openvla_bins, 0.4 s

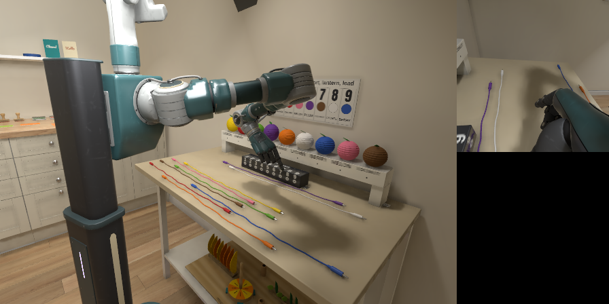R 185 43 946, 41 83 38, 28 29 -92, 70, tips 15 -11 123, 15 104 124, 6 44 74, -10 40 67, -21 39 60. Base. Camera 442, 2 -96 -29

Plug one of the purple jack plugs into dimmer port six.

182 151 117 130 166 140 121 128 139 125 128 116 123 128 128 128 128 128 128 128 128 128 128 128 128
